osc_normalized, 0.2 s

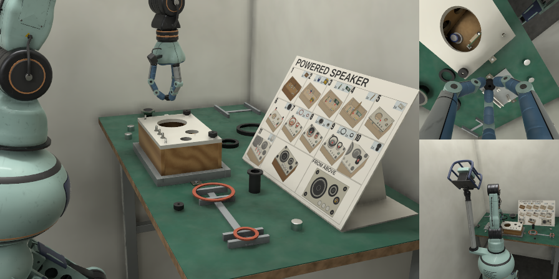R 341 94 144, 0 1 -100, -32 95 1, 15, tips 0 -15 146, 14 8 146, -13 7 146. Base. Camera -30 -1246 481, 33 89 -32, 94 -34 0

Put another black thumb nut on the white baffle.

[-0.157, -0.074, 0.027, 0.005, -0.006, 0.612, 1.00, 0.000, 0.000, 0.000, 0.000, 0.000, 0.000, 0.001, 0.006, 0.004, 0.000, 0.000, 0.000]
